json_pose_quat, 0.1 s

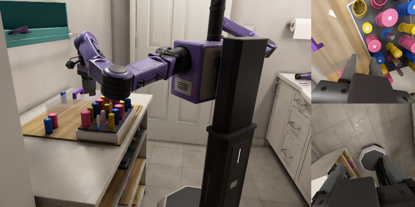R 352 -372 1063, 0 0 -100, -83 -55 0, 94. L 291 489 956, 0 0 -100, -98 -20 0, 34. Camera -654 828 1266, 75 -56 -34, -59 -81 4
{"right": {"position": [0.352, -0.372, 1.063], "rotation": [0.000, -0.881, 0.474, 0.000], "gripper": 0.094}, "left": {"position": [0.291, 0.489, 0.956], "rotation": [0.002, 0.775, -0.632, -0.001], "gripper": 0.034}}

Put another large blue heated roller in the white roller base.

{"right": {"position": [0.352, -0.372, 1.062], "rotation": [0.000, -0.880, 0.474, 0.000]}, "left": {"position": [0.363, 0.482, 0.948], "rotation": [-0.002, 0.780, -0.625, -0.001], "gripper": 0.038}}
